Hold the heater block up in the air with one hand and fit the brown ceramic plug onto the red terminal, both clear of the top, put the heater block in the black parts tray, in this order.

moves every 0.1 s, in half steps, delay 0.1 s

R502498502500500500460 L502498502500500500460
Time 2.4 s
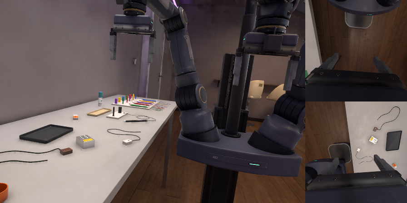C510 R483497408500600500403500523110e520448477 L570507377500600500597500476110e637447418

R498504502500502500460 L491500504501500504460
R488516498500504500460 L474504508503502509460
R471536493500510500460 L445512512507504519500
R451558489500516500460 L411518520511506528460
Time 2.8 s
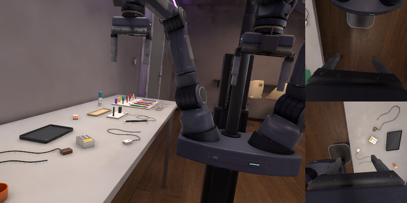C510 R481500408500600500403500525086e520448476 L566508378496600501597504476093e636447418

R437578487500520500463 L386520524516506537460
R432586484500522502500 L373520528517506542462
R432590484500522502500 L369522527516506546500
R434592484500522502500 L369520529514506545500
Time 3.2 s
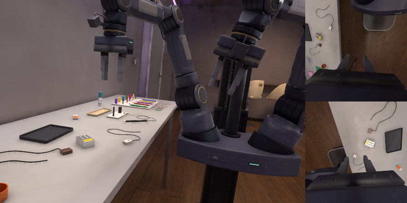C510 R468516404500600500408500539042e514449469 L542512383471595513591531473036e630449413

R437594487498522502500 L371518527514506545500
R440596485498520502500 L371518527514506545500
R444598486500520502500 L371518527514506545500
R444600486500520500500 L369516527514506547500
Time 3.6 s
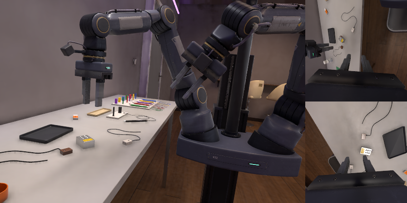C510 R455536401500600500415500552042e505453459 L515517388445580524576560474034e620454405

R448594486498518502500 L378514525512506545500
R449592489498516502500 L380514525512504545500
R461572491500512502500 L405510521510504536500
R473550493500510500500 L432506516508502526500
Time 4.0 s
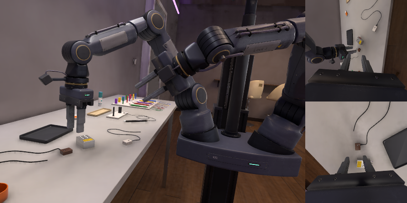C510 R444556398500600500422500562042e495461449 L490520393425558532554581478034e609465395

R487524496 L464500508505502517500
hold
R502498502500500502500
hold
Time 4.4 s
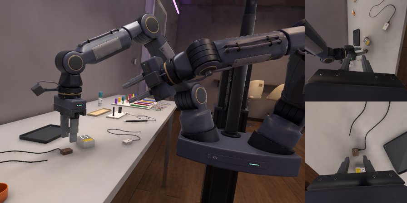C510 R441561397501600500424500565042e491465446 L483521394421550535546587480034e604472390

hold
R502498500
L501498504
R504496501 L503496505
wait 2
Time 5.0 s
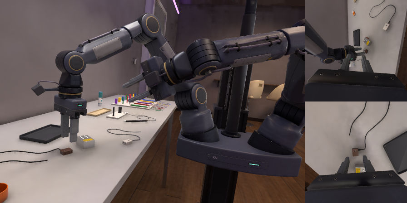C510 R441561398500600500424500565042e491465446 L483521394421550535546587480034e604472390

hold
R504508501
R504522501
R504536501
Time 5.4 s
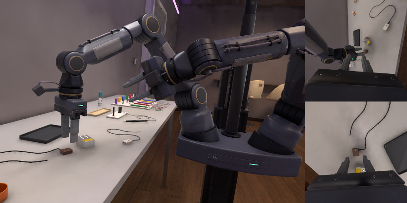C510 R441562397500600500424500565042e491465446 L483521395421550535546587480034e605472390

R504544501
R504538501
R502528502 L504498503
R502514502
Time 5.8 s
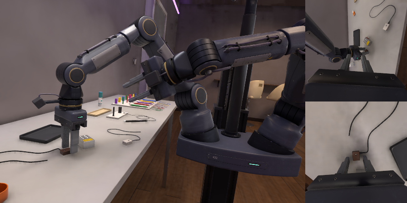C510 R441570397500600500424500565042e489468443 L483521394421550535546587480034e605472390

hold
hold
R502498500500500500460
R502498500500500500460
R502498500500500500460
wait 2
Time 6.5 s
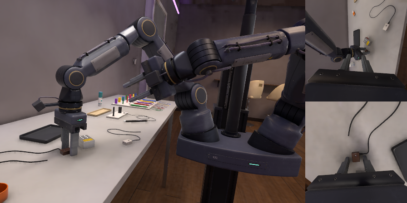C510 R441572397500600500424500565042e488469443 L483521395421550535546587480034e605472390

R502498502500500502472
hold
hold
hold
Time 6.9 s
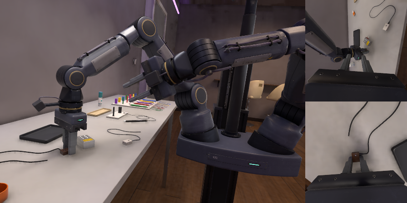C510 R441572397500600500424500565021e488469443 L483521395421550535546587480034e605472390

hold
R502484502
R504466503500496498500
R508438501496484497500
R515420505491468494500
R523418508488448490500
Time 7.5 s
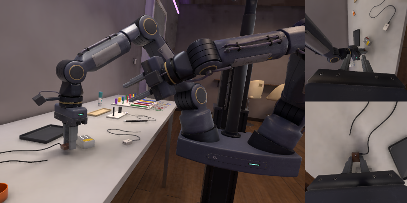C510 R442566397501600499421501561021e490466445 L483521395421550535546587480034e605472390

R529434509484432487500
R531448508482424485500
R531452510480422486500
R533456510478422488500
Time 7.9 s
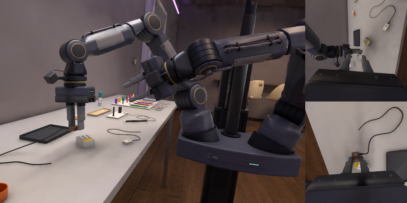C510 R447552399511599491403513522021e493462453 L483521395421550535546587480034e605472390

R532460512475424489500 L502500502
R531464510473424491500 L497502506
R531466510471426493500 L488508508
R532470512469426492500e494504523 L473518513
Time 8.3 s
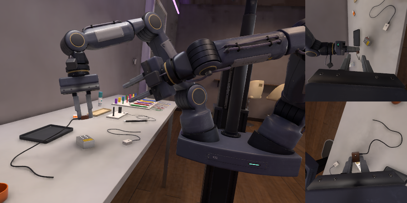C510 R453544401526595485408519465021e493461459 L483521395421550535546587480034e604472390

R532474512467426492500 L460526519
R528478511467432494500 L453530522
R529478509469438494500 L453528522
R523482508476452496500 L467522516
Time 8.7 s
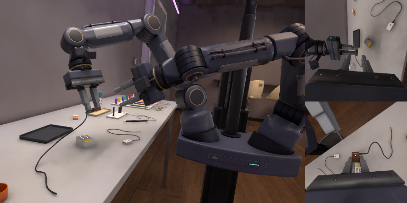C510 R459538403539590480438510422021e493461463 L475526398421550535546587480034e597477391

R515488507484468497500 L480512511
R509494504492486499500 L493504503
L500500502
R502498502500500500500
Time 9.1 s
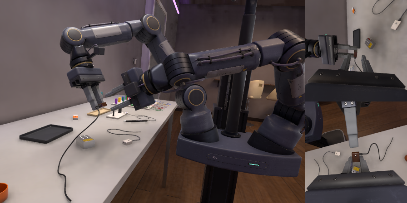C510 R462536404546586480460500408021e492462464 L470530400421550535546587480034e592481393

hold
L502498502
L495502505498500500500
L488506510
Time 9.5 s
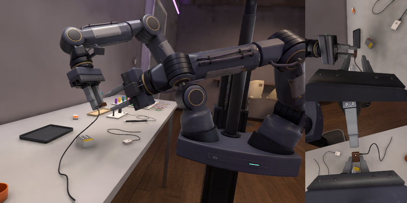C510 R461536404547586480460500408021e492462464 L470530400421550535546587480034e591481393

L479510513
L476512512498498500500
L477512512
L484508511
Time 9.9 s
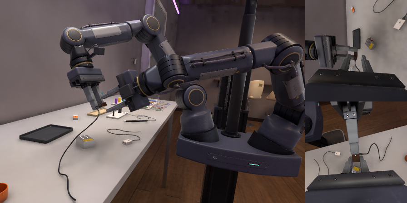C510 R461536404546586480460500408021e492462464 L466532402421551534546586479034e587483395

L493504507
hold
hold
L502498500500500500466
hold
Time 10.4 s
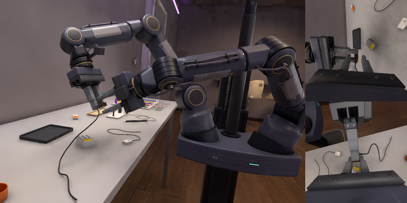C510 R462536404547586480460500408021e492462464 L463533403421551534546586479034e585485396

hold
L504498503
hold
hold
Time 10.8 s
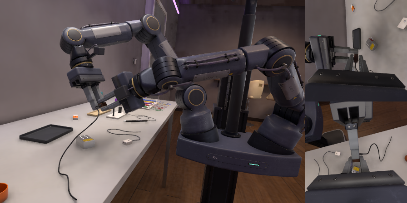C510 R462536404547586480460500408021e492462464 L463533403421551534546586479012e585485397

hold
hold
R502498500500500500519
hold
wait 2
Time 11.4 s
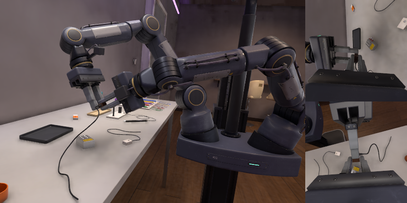C510 R461536404547586480460500408033e492462464 L463533403421551534546586479011e585485397

hold
hold
R501492504 L509494497
R495484505 L519488493
R486490510504506509524 L535478488507494497500
